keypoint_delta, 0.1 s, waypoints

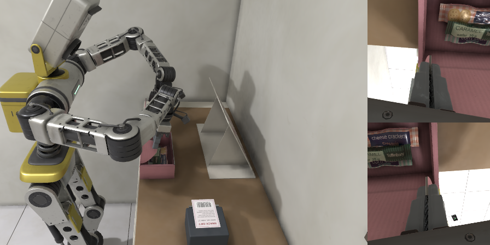R -71 643 877, -20 98 -3, 24 2 -97, 2. L -87 643 1070, -21 98 0, -7 -2 -100, 2. Base. Camera 808, 3 52 85, 100 -6 0

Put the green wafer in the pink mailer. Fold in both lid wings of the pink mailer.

R547528504446480490444481499 L546527503445481501444482492 B500500500
